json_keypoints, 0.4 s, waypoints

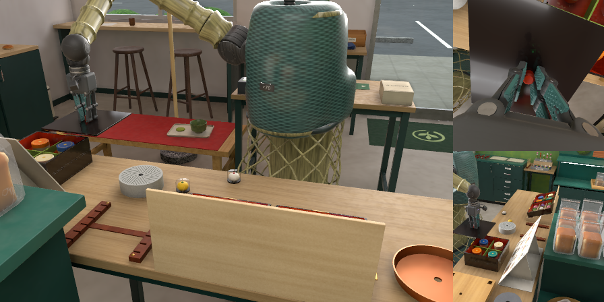R 660 -458 1011, -1 0 -100, 30 -96 0, 19. Base. Camera 1440 684 1460, -74 -52 -42, -57 82 -1
{"arm": {"points": [660.7, -457.1, 1131.3, 653.9, -439.1, 1011.3, 665.3, -476.2, 1011.3]}, "base": [0.0, 0.0, 0.000]}

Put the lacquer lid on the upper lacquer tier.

{"arm": {"points": [780.5, -495.4, 1110.4, 771.8, -481.1, 990.6, 780.4, -508.9, 990.2]}}
